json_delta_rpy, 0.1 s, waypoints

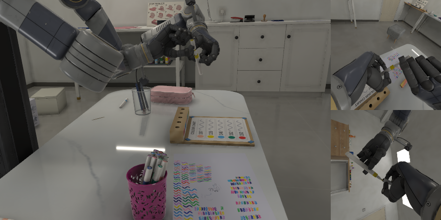R 511 58 315, 96 -29 -4, 25 74 62, 0, tips 16 36 105, 19 55 108, 6 45 63, -10 43 56, -22 42 51. L 511 98 254, -38 -67 -63, -91 38 14, 0, tips 19 -35 106, 19 -56 108, 6 -45 63, -10 -43 56, -22 -42 51. Base. Camera 553 -769 404, -16 93 -33, 99 15 -3

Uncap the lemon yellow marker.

{"right": {"position": {"x": -0.7, "y": -3.5, "z": 5.2}, "thumb": {"thumb_x": 2.3, "thumb_y": 8.8, "thumb_z": -3.7}, "index": {"index_x": 1.9, "index_y": -12.0, "index_z": -6.9}, "middle": {"middle_x": 0.0, "middle_y": 0.0, "middle_z": -0.8}, "ring": {"ring_x": -0.5, "ring_y": -0.2, "ring_z": 0.6}, "little": {"little_x": 0.4, "little_y": 0.0, "little_z": 0.0}}, "left": {"position": {"x": 1.1, "y": 3.8, "z": -4.7}, "rotation": {"roll": -0.2, "pitch": 0.3, "yaw": 0.3}, "thumb": {"thumb_x": -0.3, "thumb_y": -9.9, "thumb_z": -3.8}, "index": {"index_x": 2.1, "index_y": 11.0, "index_z": -6.9}, "middle": {"middle_x": -0.1, "middle_y": 0.0, "middle_z": 0.8}, "ring": {"ring_x": -0.1, "ring_y": -0.2, "ring_z": 0.0}, "little": {"little_x": 1.2, "little_y": 0.2, "little_z": 0.2}}, "base": {"forward": -0.2, "left": 0.0, "turn_left": 0.0}}
